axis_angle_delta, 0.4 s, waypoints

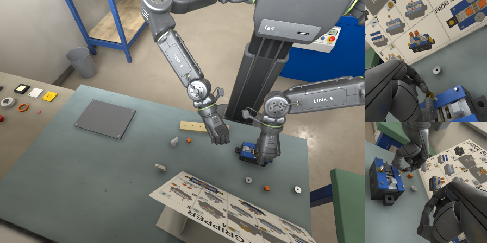R 526 -134 80, 13 18 -97, 69 69 22, 0, tips 15 34 90, 17 43 91, 6 36 58, -9 35 51, -18 34 47. L 536 1 62, -6 0 -100, -97 -25 6, 3, tips 14 -27 90, 15 -48 92, 6 -37 54, -8 -35 49, -18 -34 44. Base. Camera 855 -162 677, -52 -17 -84, -30 95 -1

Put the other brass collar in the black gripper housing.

right position: 0.0 0.1 0.0; thumb: 0.1 0.2 0.0; index: -0.1 -0.1 -0.1; ring: 0.0 0.0 0.0; little: 0.0 -0.1 0.0
left position: 0.0 0.0 -0.2; rotation: 0.59 -0.81 -0.02 3.8; gripper: 0.1; thumb: 0.1 -0.4 -0.1; index: 0.1 0.4 -0.2; middle: 0.0 0.0 0.0; ring: 0.0 0.0 0.0; little: 0.0 0.0 0.0
base: 0.0 0.0 0.0
